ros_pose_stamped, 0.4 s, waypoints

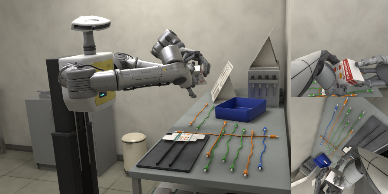R 627 -106 367, 2 100 7, 10 7 -99, 63, tips 15 28 134, 25 64 135, 5 150 123, -11 65 131. L 619 -43 355, 19 -47 -86, -97 -25 -7, 63, tips 12 -11 134, 26 -88 135, 8 -91 135, -11 -46 60. Base. Camera 945 -1412 563, -38 90 -21, 92 37 -7
right_pose: {position: {x: 0.6270, y: -0.1057, z: 0.3666}, orientation: {x: -0.681, y: -0.026, z: -0.041, w: 0.730}}
right_gripper: {position: 0.0626}
right_thumb: {thumb_x: 0.0149, thumb_y: 0.0282, thumb_z: 0.1339}
right_index: {index_x: 0.0250, index_y: 0.0643, index_z: 0.1351}
right_middle: {middle_x: 0.0054, middle_y: 0.1498, middle_z: 0.1234}
right_ring: {ring_x: -0.0112, ring_y: 0.0647, ring_z: 0.1314}
left_pose: {position: {x: 0.6189, y: -0.0425, z: 0.3550}, orientation: {x: 0.757, y: -0.600, z: 0.226, w: 0.130}}
left_gripper: {position: 0.0630}
left_thumb: {thumb_x: 0.0120, thumb_y: -0.0105, thumb_z: 0.1339}
left_index: {index_x: 0.0264, index_y: -0.0881, index_z: 0.1351}
left_middle: {middle_x: 0.0081, middle_y: -0.0914, middle_z: 0.1349}
left_ring: {ring_x: -0.0110, ring_y: -0.0463, ring_z: 0.0603}
base: {forward: 0.0000, left: 0.0000, turn_left: 0.000}

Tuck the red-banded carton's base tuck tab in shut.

right_pose: {position: {x: 0.6269, y: -0.1057, z: 0.3676}, orientation: {x: -0.684, y: -0.026, z: -0.043, w: 0.727}}
right_gripper: {position: 0.0619}
right_thumb: {thumb_x: 0.0146, thumb_y: 0.0285, thumb_z: 0.1339}
right_index: {index_x: 0.0255, index_y: 0.0644, index_z: 0.1357}
right_middle: {middle_x: 0.0054, middle_y: 0.1497, middle_z: 0.1232}
left_pose: {position: {x: 0.6187, y: -0.0424, z: 0.3547}, orientation: {x: 0.754, y: -0.603, z: 0.224, w: 0.128}}
left_gripper: {position: 0.0482}
left_thumb: {thumb_x: 0.0090, thumb_y: -0.0294, thumb_z: 0.1319}
left_index: {index_x: 0.0258, index_y: -0.0821, index_z: 0.1352}
left_middle: {middle_x: 0.0078, middle_y: -0.0814, middle_z: 0.1330}
left_ring: {ring_x: -0.0110, ring_y: -0.0456, ring_z: 0.0610}
base: {forward: -0.0001, left: 0.0001, turn_left: 0.000}
